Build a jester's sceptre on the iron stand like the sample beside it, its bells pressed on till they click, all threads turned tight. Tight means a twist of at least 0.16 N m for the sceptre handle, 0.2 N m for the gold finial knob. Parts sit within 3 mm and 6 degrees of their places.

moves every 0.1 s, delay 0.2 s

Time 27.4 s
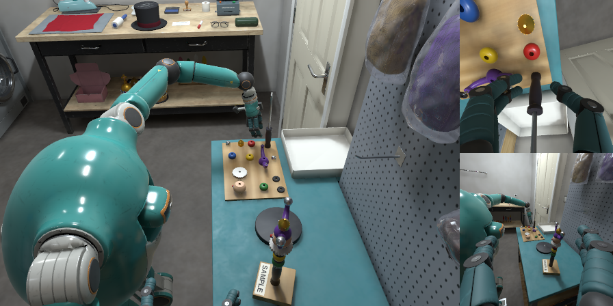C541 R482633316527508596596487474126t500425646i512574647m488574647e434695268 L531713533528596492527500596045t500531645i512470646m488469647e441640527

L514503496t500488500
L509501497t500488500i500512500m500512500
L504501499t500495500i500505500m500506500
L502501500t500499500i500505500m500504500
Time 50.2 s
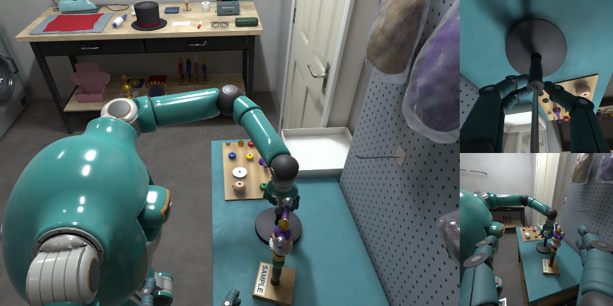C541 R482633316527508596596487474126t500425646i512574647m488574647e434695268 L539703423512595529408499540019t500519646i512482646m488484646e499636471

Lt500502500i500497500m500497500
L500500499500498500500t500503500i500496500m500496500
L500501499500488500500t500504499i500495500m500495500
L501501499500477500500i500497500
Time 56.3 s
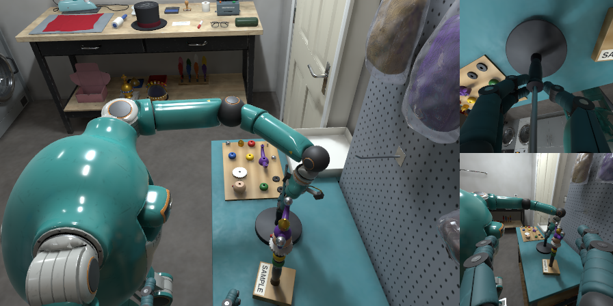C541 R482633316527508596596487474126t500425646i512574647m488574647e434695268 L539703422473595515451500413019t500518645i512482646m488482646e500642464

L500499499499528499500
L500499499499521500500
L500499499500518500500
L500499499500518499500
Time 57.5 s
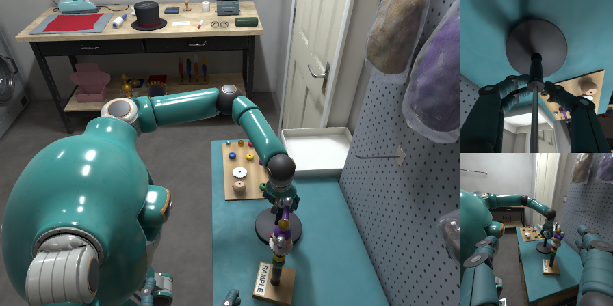C541 R482633316527508596596487474126t500425646i512574647m488574647e434695268 L538703423515595528412500548020t500519645i512482646m488483646e498637472

L500500499499504500500t500502500i500497500m500496500
L500500499499492500500t500502500i500496500m500496500
L500500500500483500500t500502499i500497500
L501500499500469500500
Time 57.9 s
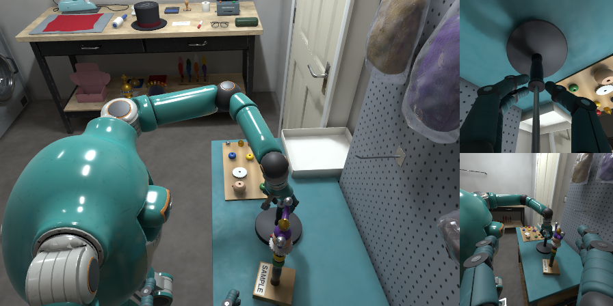C541 R482633316527508596596487474126t500425646i512574647m488574647e434695268 L539703422519595524422500563025t500522646i512480646m488480646e497635476

L502500499500455500500m500499500
L502500499500448500500t500501500i500499500m500499500
L502500499501446500500m500498500
L502500500501446500500i500499500
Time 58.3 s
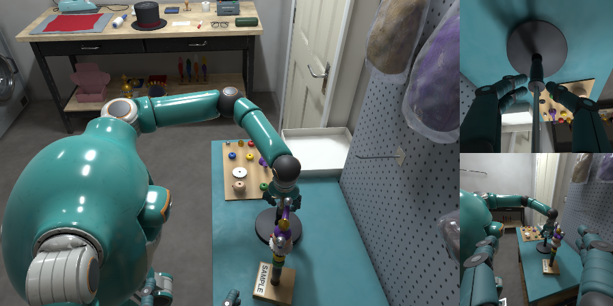C541 R482633316527508596596487474126t500425646i512574647m488574647e434695268 L539703422504595530401500514029t500524645i512478646m488478646e499637470

L502501500500446499500
L502500501500446499500
L502500502500446500500
L502500502500446500500
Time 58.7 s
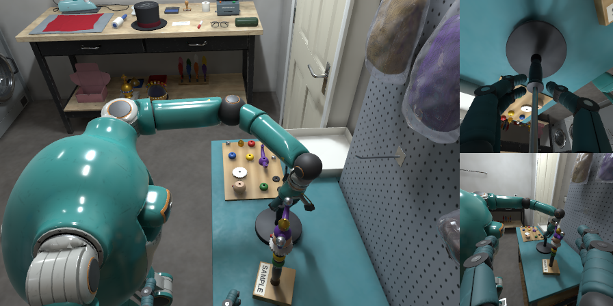C541 R482633316527508596596487474126t500425646i512574647m488574647e434695268 L539703422481595524422500438031t500524645i512477646m488476646e500641463

L502500502501446500500i500499500
L501500503501446500500
L500500503500446499500
L500500503500446499500
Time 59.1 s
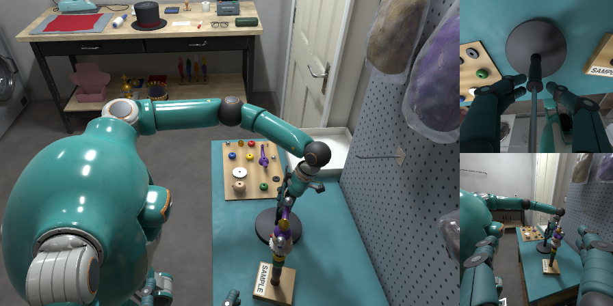C541 R482633316527508596596487474126t500425646i512574647m488574647e434695268 L540703422469595503491500400031t500524645i512476646m488476646e500643466

L500500502500446500500e488499534
L499500502500446500500
L498500502500446500500
L498499502500446500500
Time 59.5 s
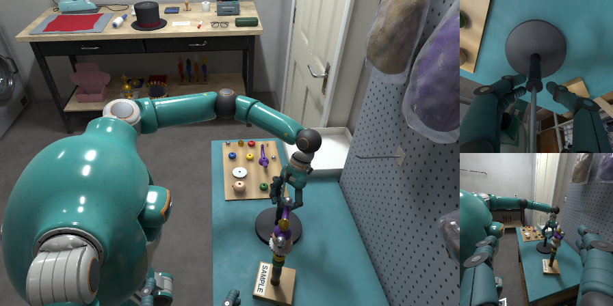C541 R482633316527508596596487474126t500425646i512574647m488574647e434695268 L540703423477595480566500425031t500524645i512476646m488476646e495644479

L498500502500445501500
L498500501500447501500
L498500500500449500500
L498500500500451500500
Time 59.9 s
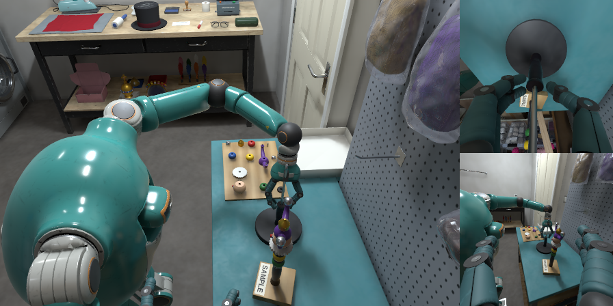C541 R482633316527508596596487474126t500425646i512574647m488574647e434695268 L539703423499595469600500496031t500524645i512476646m488476646e488643493

L498500500500452500500
L498500499500452500500
L498500498500452500500e503505495
L498500498500453500500t500496500i500504500m500504500
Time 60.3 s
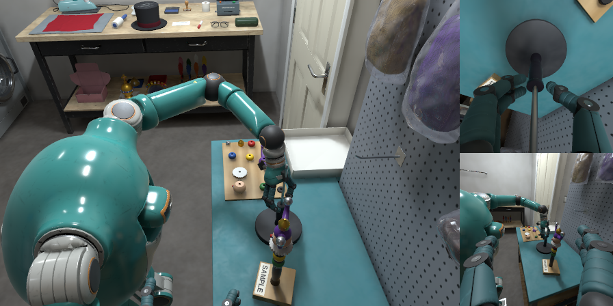C541 R482633316527508596596487474126t500425646i512574647m488574647e434695268 L539703423520595477577499563031t500524645i512476646m488476646e485640498

L499500499499463500500
L500500499499476500500m500504500
L500500500500488500500t500501500i500504500m500504500
Li500504500m500504500
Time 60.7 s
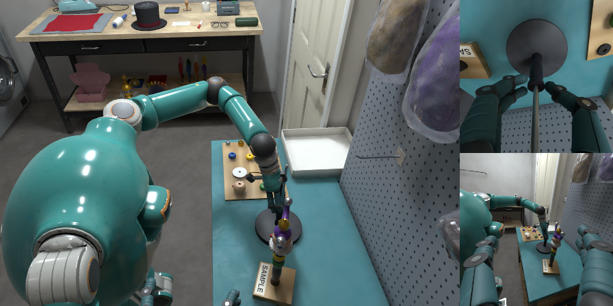C541 R482633316527508596596487474126t500425646i512574647m488574647e434695268 L539703423530595491528500596026t500522645i512479646m488479646e487641495

Lm500504500
Lt500497500i500501500m500501500
Lt500491498i500504498m500504498
L500500501500502500500t500487496i500508497m500507497
L500500501500510500500m500508497
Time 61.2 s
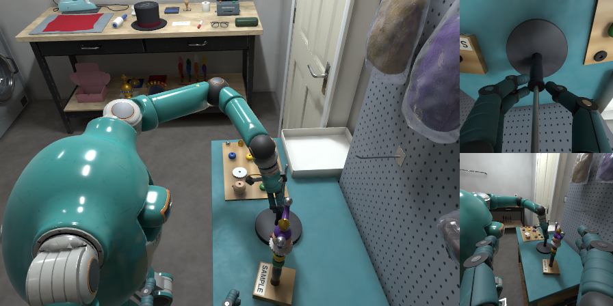C541 R482633316527508596596487474126t500425646i512574647m488574647e434695268 L539703423531595493522500598023t500523645i512481646m488483646e488642494

L500500500500521501500t500489496i500510497m500509497
L501500501500535501500
L501500501500544500500
L502500502499548500500t500489496
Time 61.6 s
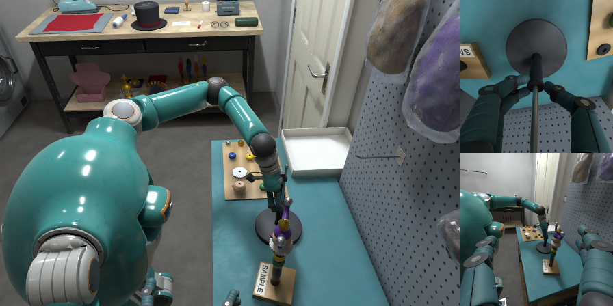C541 R482633316527508596596487474126t500425646i512574647m488574647e434695268 L539703423529595489537500593020t500519645i512482646m488483646e486642495

L502500501499548500500
L503500501500548500500
L503500500500549499500
L503500500500551499500
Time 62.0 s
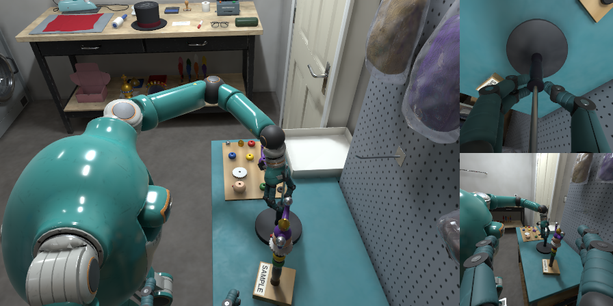C541 R482633316527508596596487474126t500425646i512574647m488574647e434695268 L539703423515595473587501549019t500519645i512482646m488483646e484643498

L503500500500553500500
L503499499500555500500
L503499498500555499500
L502499498500555499500
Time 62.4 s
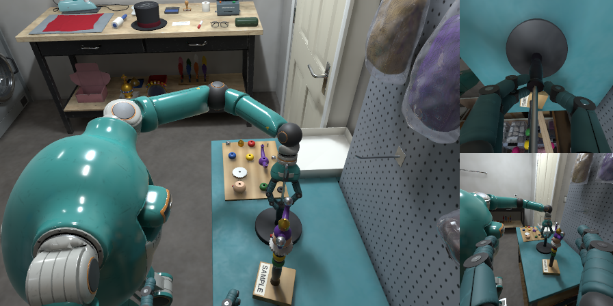C541 R482633316527508596596487474126t500425646i512574647m488574647e434695268 L539703423492595470597500476019t500519644i512482646m488483646e489645491

L502499498500555499500
L502499497501555499500
L501499497501555499500
L501499497500555500500
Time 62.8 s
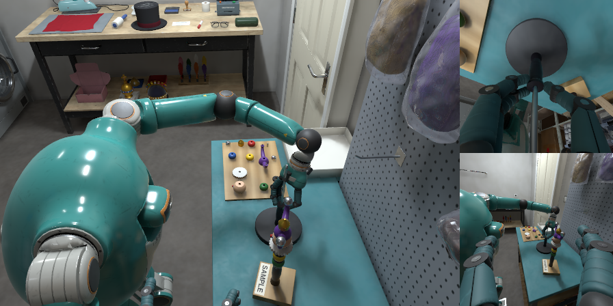C541 R482633316527508596596487474126t500425646i512574647m488574647e434695268 L539703423473595484549499413019t500519644i512482646m488483646e496646477

L500499497500555500500
L500499497500555499500
L500499497500555499500
L499499498500555499500
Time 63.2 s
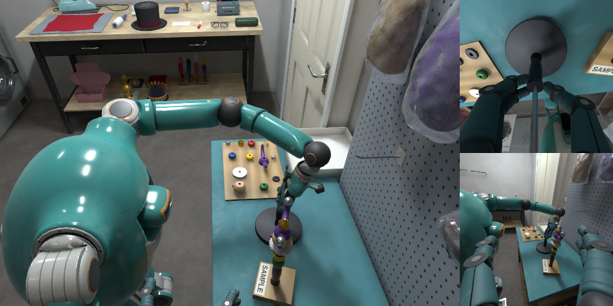C541 R482633316527508596596487474126t500425646i512574647m488574647e434695268 L539703422470595509470499405019t500519644i512482646m488483646e500644466

L499499498500555499500
L499499498500555499500
L498499499500556499500
L499499499500555500500
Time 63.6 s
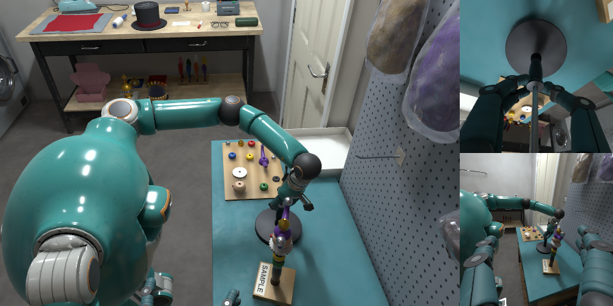C541 R482633316527508596596487474126t500425646i512574647m488574647e434695268 L539703422486595527410499456019t500519645i512482646m488483646e500641464

L499499499500555500500
L499499500500547499500t500494498i500505498m500504498
L499499500500534499500t500499500i500499500m500499500
L499499499500519500500t500501500i500498500m500498500
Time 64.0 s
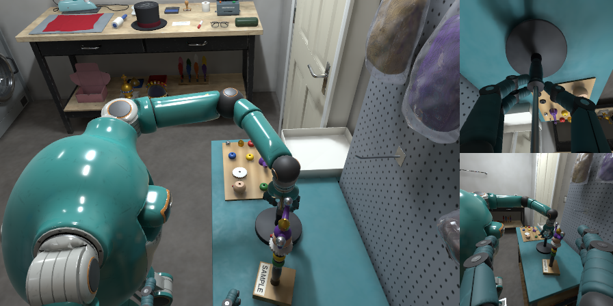C541 R482633316527508596596487474126t500425646i512574647m488574647e434695268 L539703423510595529407499536019t500519645i512483646m488484646e498638471

L500500499t500502500i500497500m500497500
L500500499500496500500t500503499i500496500m500496500
L500500499500486500500m500497500
L501500499500473500500
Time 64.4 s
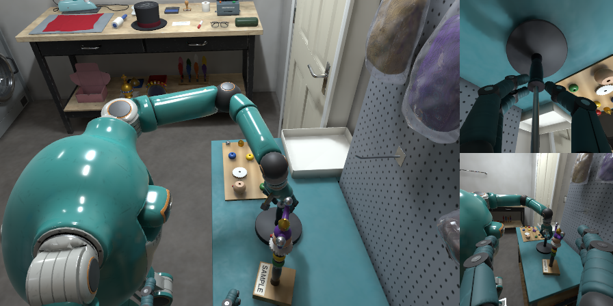C541 R482633316527508596596487474126t500425646i512574647m488574647e434695268 L539703422520595524423500564024t500522645i512481646m488481646e497636476

L502500499500459500500i500498500m500498500
L502500499500450500500t500501501m500498500
L502500499500447500500
L502500500500446500500
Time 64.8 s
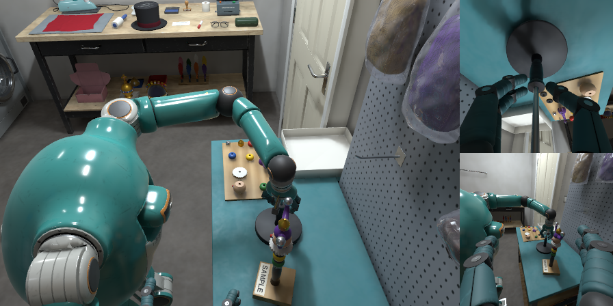C541 R482633316527508596596487474126t500425646i512574647m488574647e434695268 L539703422509595530404500530029t500524644i512477646m488478646e499638470

L502500501500446499500e504499488
L503500501501446499500
L503500501500446499500
L502500502500446500500e499503506
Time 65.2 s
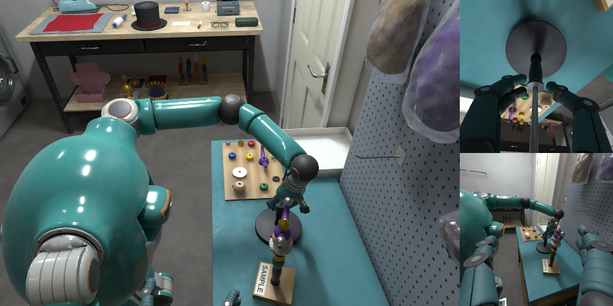C541 R482633316527508596596487474126t500425646i512574647m488574647e434695268 L539703422485595527412500452031t500525645i512476646m488477646e500640464

L502500503500446500500
L501500502500446500500
L500500503500446500500
L500500503501446500500
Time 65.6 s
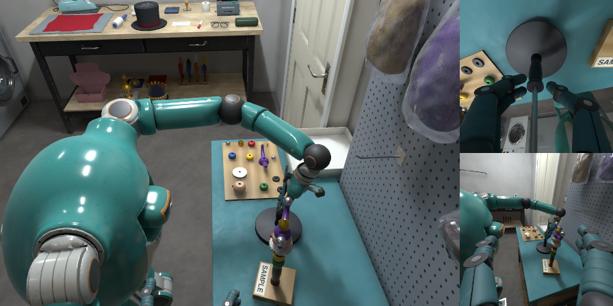C541 R482633316527508596596487474126t500425646i512574647m488574647e434695268 L540703422470595508475500403031t500525645i512476646m488477646e500641466

L500500503501446500500
L499500502500446500500
L498500502500446500500
L498500502500446500500
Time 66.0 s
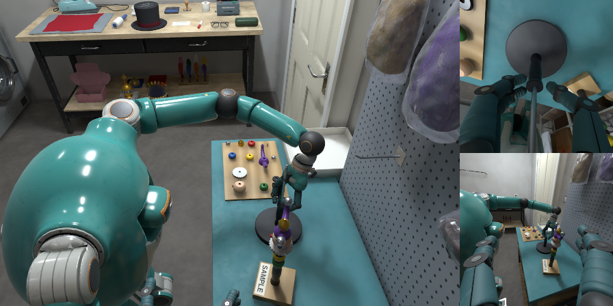C541 R482633316527508596596487474126t500425646i512574647m488574647e434695268 L540703423474595484553500415031t500525645i512476646m488477646e496642478

L498500502500446500500
L498500501500447500500
L498500500500448500500
L498500500500450500500
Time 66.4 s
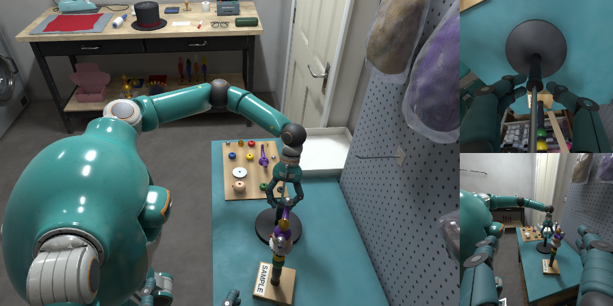C541 R482633316527508596596487474126t500425646i512574647m488574647e434695268 L539703423494595470598500480031t500525645i512476646m488477646e489641492

L498500500500452500500
L498500499500452500500
L498500499500452501500e502504497
L498500499499453501500t500499500i500501500m500501500e505517493
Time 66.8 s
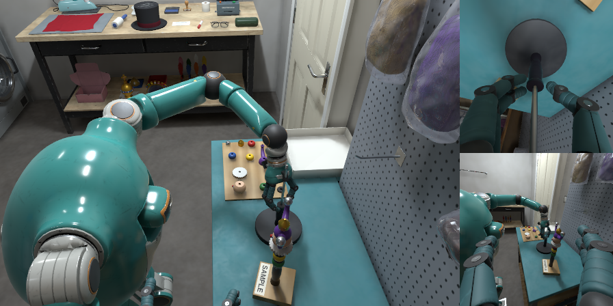C541 R482633316527508596596487474126t500425646i512574647m488574647e434695268 L539703423517595474586499552031t500525645i512476646m488477646e485638498

L499501499499461500500t500495500i500505500m500504500
L499501499500471500500
L500498499500483500500t500495500m500504500
L500500499t500496500i500505500m500504500
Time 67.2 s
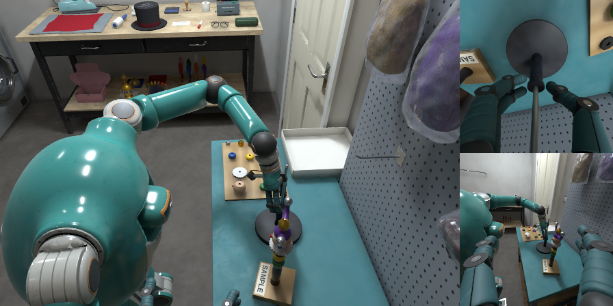C541 R482633316527508596596487474126t500425646i512574647m488574647e434695268 L539703423529595489536500593029t500523645i512477646m488478646e486642496

Lt500499500i500501500m500499500
Lt500494498i500504499m500502499
Lt500490496i500507497m500506498
L500500500500506500500t500487495i500509497m500508498
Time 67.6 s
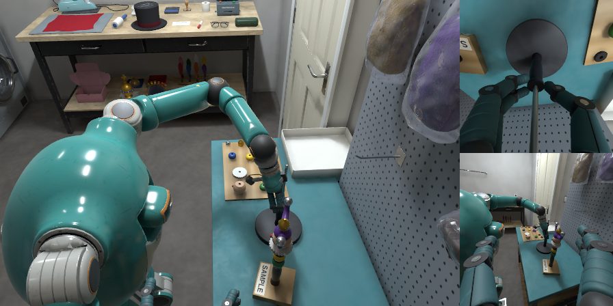C541 R482633316527508596596487474126t500425646i512574647m488574647e434695268 L539703423530595493521500598023t500521646i512481647m488481646e488642494

L500500500500515500500i500509497m500507498
L500500501500528500500t500487495i500510497m500507498
L501500501500541500500
L502500501500547500500
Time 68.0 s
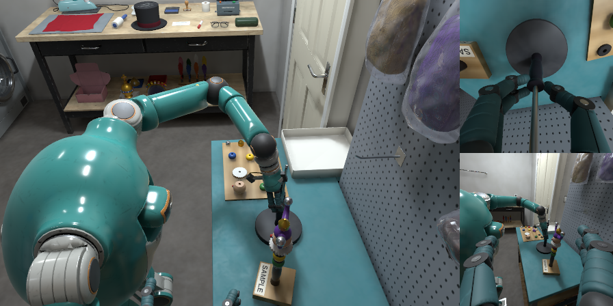C541 R482633316527508596596487474126t500425646i512574647m488574647e434695268 L539703423529595489537500593020t500519645i512482646m488483646e487642495

L502500501500549500500
L502500501500549500500
L502500501500548500500
L502500500500549500500
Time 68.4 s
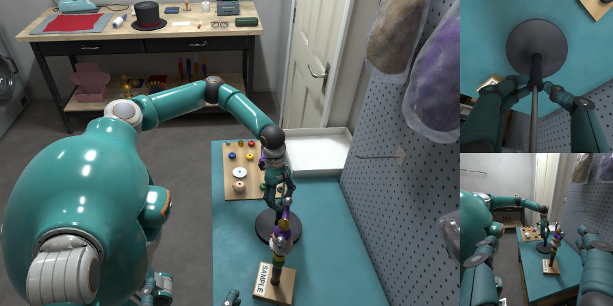C541 R482633316527508596596487474126t500425646i512574647m488574647e434695268 L539703423515595473588500548019t500519645i512482646m488483646e484643498

L502500500500551499500
L502500499500549499500
L502499499500537500500
L501499500500524500500
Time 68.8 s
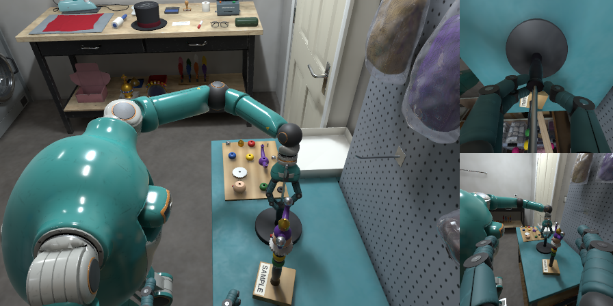C541 R482633316527508596596487474126t500425646i512574647m488574647e434695268 L539703423493595470597500477019t500518645i512482646m488483646e488645493

L501499500500511499500
Lt500489496i500512496m500508497
L500499501500501500500
L500500500500500500500
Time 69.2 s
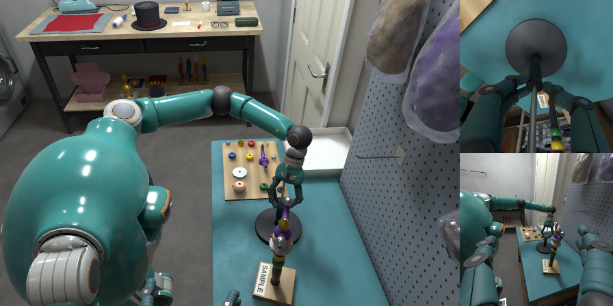C541 R482633316527508596596487474126t500425646i512574647m488574647e434695268 L540703423485595473587500450019t500518645i512481647m488482646e492646487

hold
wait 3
L500500500500501500500t500486495i500515494m500511496
L500500500500503500500t500475488i500523490m500520492
L500500500500508500500t500468481i500530485m500526487
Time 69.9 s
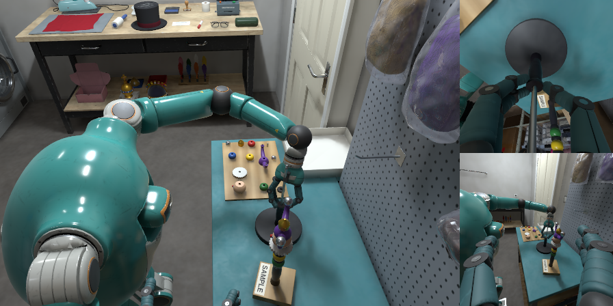C541 R482633316527508596596487474126t500425646i512574647m488574647e434695268 L540703423485595473587500450019t500518645i512481647m488483646e492646487

L500499500500513500500
L501499500500515500500t500468481i500530485m500526487
L501499501500515500500t500468482m500525488
L501499501500515500500i500531485
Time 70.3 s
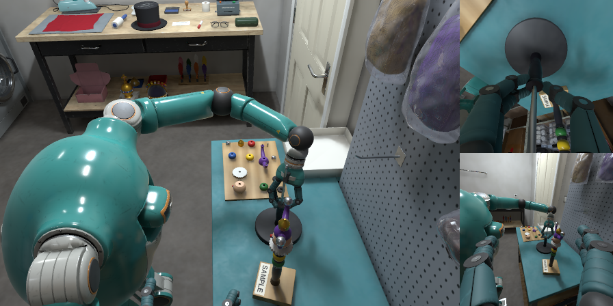C541 R482633316527508596596487474126t500425646i512574647m488574647e434695268 L539704422482595475581500441016t500516644i512482646m488484645e492646485

L501499501500515500500
L501498501501515500500
L501498501501515500500
L502498501500512500500
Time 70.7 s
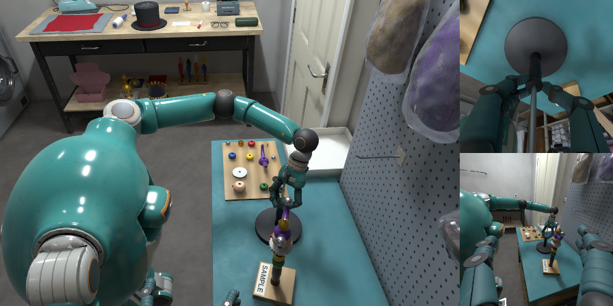C541 R482633316527508596596487474126t500425646i512574647m488574647e434695268 L539704422477595479566500425016t500516644i512482646m488485645e494646481

L502498501500508499500
L502498502500506499500
L502498502500506500500
L502498502500506500500
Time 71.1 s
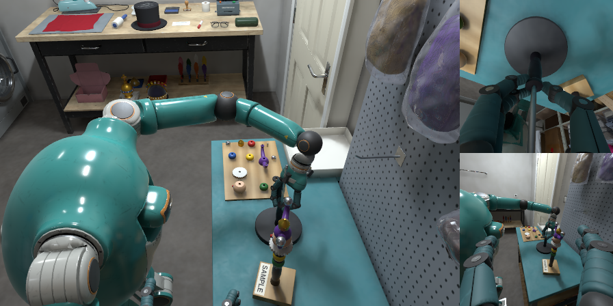C541 R482633316527508596596487474126t500425646i512574647m488574647e434695268 L539704422474595483553500416016t500516644i512481647m488485645e496646478

L502498502501506499500t500469483i500532484
L503498501501509499500
L503498501500513500500
L503498501500515500500
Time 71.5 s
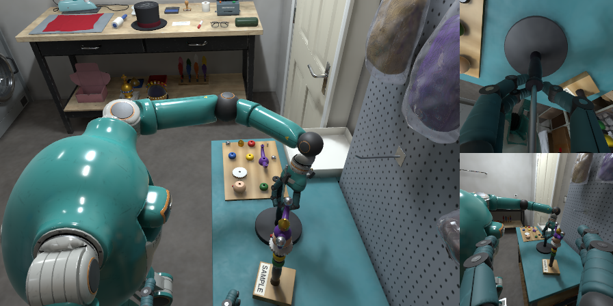C541 R482633316527508596596487474126t500425646i512574647m488574647e434695268 L539704422472595485546500411015t500516644i512481647m488486645e496646477

L504498502500514499500t500470483i500533483m500521490
L504498502500511499500
L505498502500507499500
L505498502500506499500i500533482m500518491
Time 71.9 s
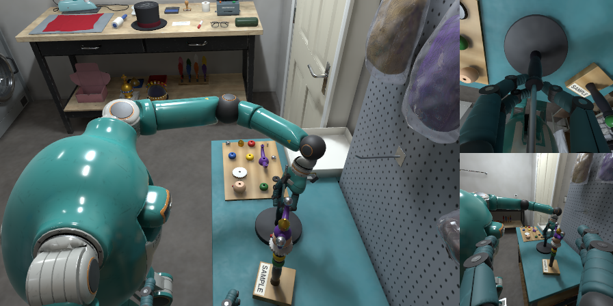C541 R482633316527508596596487474126t500425646i512574647m488574647e434695268 L538704422469595491528500404013t500515644i512481647m488489644e497646473

L505498501500505499500
L506498501501505499500
L506498501500506499500
L506497501500509499500
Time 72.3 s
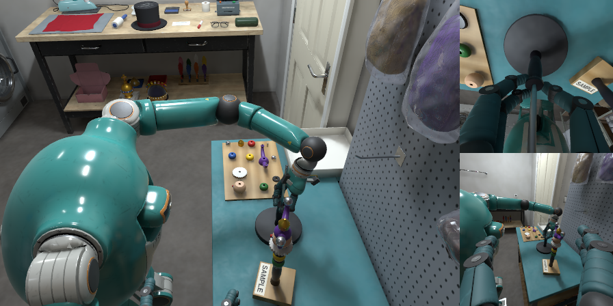C541 R482633316527508596596487474126t500425646i512574647m488574647e434695268 L538704422468595494519500402012t500515644i512481647m488490644e498646472

L505497501500512499500
L506497501500511498500t500471484i500535481m500516492
L506497500500507498500
L506497500500505499500m500513493
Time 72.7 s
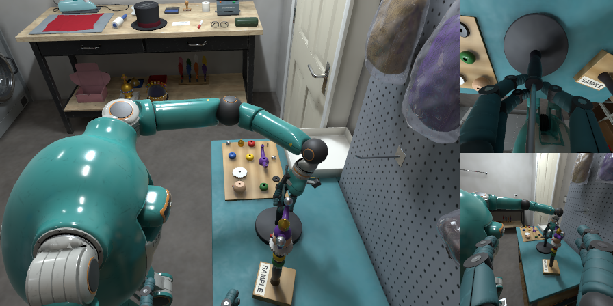C541 R482633316527508596596487474126t500425646i512574647m488574647e434695268 L538704422468595498507500400011t500514643i512480647m488491644e499645470

L506497500500505499500
L506497500500506498500
L506497499500506498500i500536480m500511494
L506497499499509498500
